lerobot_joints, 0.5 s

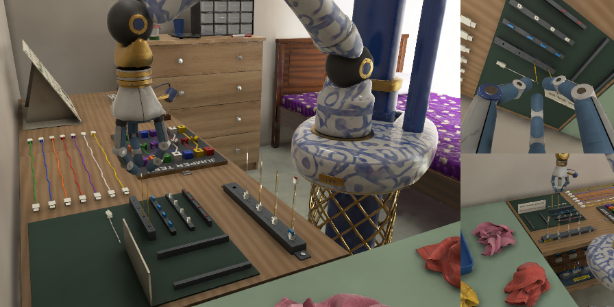R joints 24 40 1 78 0 62 -82, 561 -222 137, 0 0 -100, 52 85 0, 17, tips 0 -17 147, 15 8 147, -15 8 147. Torso joints 480. Camera 1073 298 430, -79 -50 -36, -54 84 1
{"j1.pos": 24.3, "j2.pos": 40.3, "j3.pos": 0.6, "j4.pos": 77.8, "j5.pos": -0.3, "j6.pos": 61.8, "j7.pos": -82.2, "grip.pos": 12, "thumb_x.pos": 0.0, "thumb_y.pos": -16.7, "thumb_z.pos": 146.7, "index_x.pos": 14.7, "index_y.pos": 8.2, "index_z.pos": 146.8, "middle_x.pos": -14.6, "middle_y.pos": 8.1, "middle_z.pos": 146.6, "t1.pos": 479.7}

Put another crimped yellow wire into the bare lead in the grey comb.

{"j1.pos": 24.5, "j2.pos": 42.2, "j3.pos": 0.6, "j4.pos": 79.1, "j5.pos": -0.4, "j6.pos": 58.8, "j7.pos": -82.3, "grip.pos": 9, "thumb_x.pos": 0.0, "thumb_y.pos": -15.5, "thumb_z.pos": 146.7, "index_x.pos": 13.7, "index_y.pos": 8.2, "index_z.pos": 146.8, "middle_x.pos": -13.6, "middle_y.pos": 8.1, "middle_z.pos": 146.6, "t1.pos": 479.7}
